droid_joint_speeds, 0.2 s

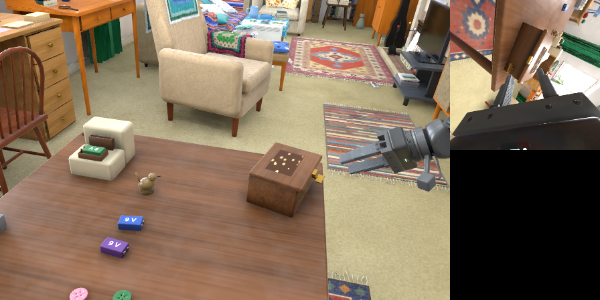R joints -17 -63 -108 136 17 -16 143, 70 -520 111, 52 -67 -53, 74 3 68, 49. Camera 677 -123 511, -50 -71 -50, -84 55 5

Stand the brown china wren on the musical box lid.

[-0.35, 0.66, -0.11, -0.21, -0.53, 0.57, -0.81, 0.51]
